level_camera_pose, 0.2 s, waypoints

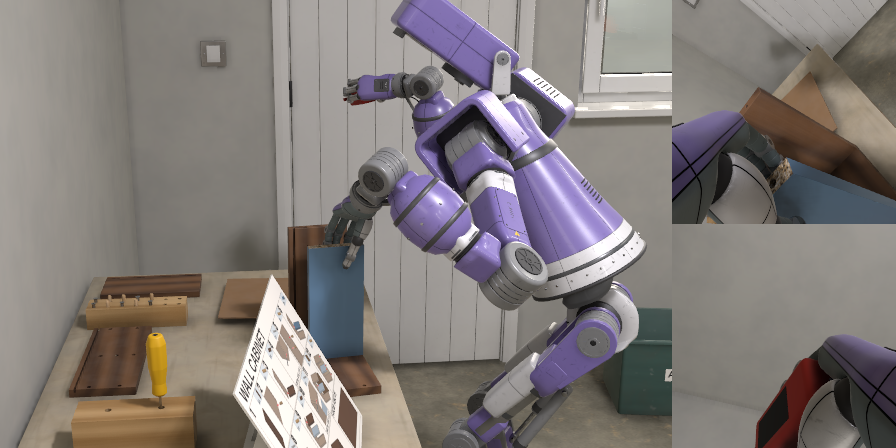R 61 400 2433, -33 34 88, -94 -17 -29, 35, tips 3 22 122, 21 69 125, 5 75 126, -14 65 122. L 12 573 1646, -30 95 -7, 22 0 -97, 30, tips 16 -26 124, 21 -71 125, 4 -71 125, -13 -72 121. Base. Camera 791, 0 29 96, 100 1 0
R515600858467534588406483471035t500500500i500500500m500500500r500500500 L503643662470595493522500403030t500500500i500500500m500500500r500500500 B500500500

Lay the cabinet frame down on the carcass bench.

R515600858467534588406483471021t508548477i499472488m499480493r503495498 L503645661470595493522500403033t499503501i500499501m500501500
